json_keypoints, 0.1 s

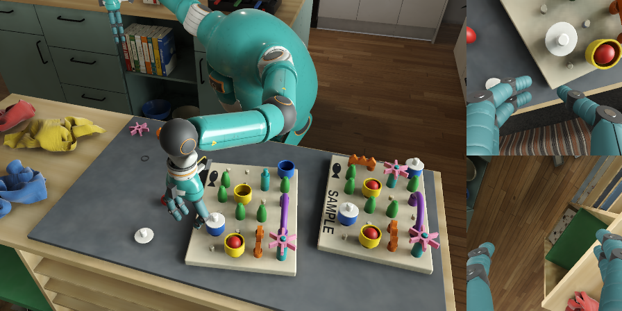R 364 -377 1057, 0 1 -100, 32 95 1, 126, tips 0 -75 146, 12 74 147, -12 74 147. L 577 518 977, -1 -2 -100, -28 96 -2, 32, tips 0 25 145, 12 -24 146, -12 -24 147. Base. Camera 820 1061 1661, -43 -63 -65, -82 57 -2
{"right": {"points": [363.6, -377.9, 1177.2, 340.4, -446.3, 1056.7, 387.1, -307.8, 1057.7], "thumb": [0.0, -74.9, 145.6], "index": [11.5, 73.6, 146.7], "middle": [-11.5, 73.6, 146.7]}, "left": {"points": [578.1, 520.1, 1097.3, 570.3, 542.6, 976.9, 584.6, 492.5, 977.9], "thumb": [0.0, 25.1, 145.0], "index": [11.5, -24.0, 146.4], "middle": [-11.5, -24.2, 146.6]}, "base": [0.0, 0.0, 0.000]}

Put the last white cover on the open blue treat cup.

{"right": {"points": [363.5, -378.1, 1177.1, 340.3, -446.4, 1056.6, 386.9, -307.9, 1057.7]}, "left": {"points": [607.3, 483.9, 1094.2, 600.7, 502.3, 973.7, 614.7, 459.2, 974.8], "thumb": [0.0, 21.6, 145.0], "index": [11.5, -20.0, 146.4], "middle": [-11.5, -19.7, 146.6]}}
